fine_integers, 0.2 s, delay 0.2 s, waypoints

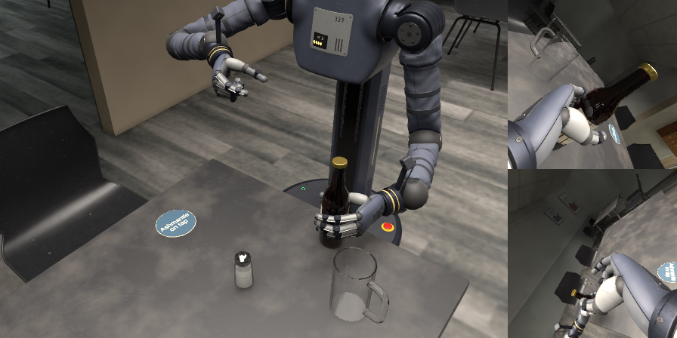R 506 35 319, -7 99 -14, 100 6 -5, 37, tips 15 11 124, 15 82 125, 6 43 74, -10 40 66, -22 39 60. L 539 258 98, 43 -90 0, -90 -43 0, 65, tips 15 -7 125, 21 -87 126, 4 -86 125, -12 -87 122, -27 -90 109. Camera 1232 648 787, -61 -52 -59, -63 77 -3
50614,3485,31878,-12833,-13052,-10538,3679,1519,1113,12411,1479,8242,12514,624,4341,7435,-987,4013,6575,-2164,3900,5986,53917,25812,9831,15363,-9638,15273,6474,1528,-680,12477,2088,-8668,12559,416,-8640,12526,-1235,-8697,12152,-2717,-8985,10889

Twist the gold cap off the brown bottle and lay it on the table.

50608,3524,31875,-12836,-13054,-10535,3672,1519,1082,12412,1553,8234,12507,625,4343,7446,-989,4014,6583,-2093,3897,5993,54026,25535,9817,15368,-9637,15277,4778,1535,-2271,12381,2087,-7770,12558,418,-8025,12528,-1233,-8077,12152,-2710,-8657,10923
